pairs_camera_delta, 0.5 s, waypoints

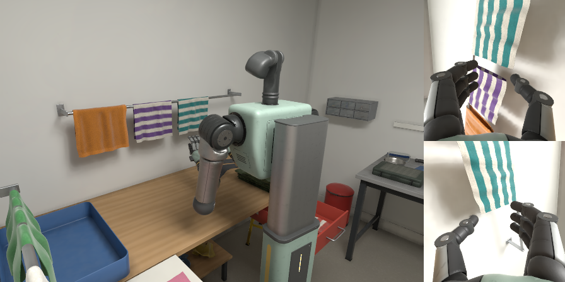R 33 -36 1686, -64 -72 28, 48 -65 -58, 59, tips 0 -39 145, 23 37 146, 0 38 146, -23 38 146. L -123 5 1551, -38 -78 49, -30 61 74, 59, tips 0 39 145, 23 -38 147, 0 -38 146, -23 -38 146. Base. Camera 1550, 1 -95 -30

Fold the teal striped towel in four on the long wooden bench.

R: position x=-61 y=-44 z=+67 rotation rx=+1.7 ry=-0.5 rz=+2.2 grip=+1 thumb thumb_x=+0 thumb_y=+0 thumb_z=+0 index index_x=+0 index_y=+0 index_z=+0 middle middle_x=+0 middle_y=+0 middle_z=+0 ring ring_x=+0 ring_y=+0 ring_z=+0 | L: position x=-67 y=-44 z=+83 rotation rx=+3.0 ry=-0.5 rz=+1.5 grip=+1 thumb thumb_x=+0 thumb_y=+0 thumb_z=+0 index index_x=+0 index_y=+0 index_z=+0 middle middle_x=+0 middle_y=+0 middle_z=+0 ring ring_x=+0 ring_y=+0 ring_z=+0 | base forward=+0 left=+0 turn_left=+0.0
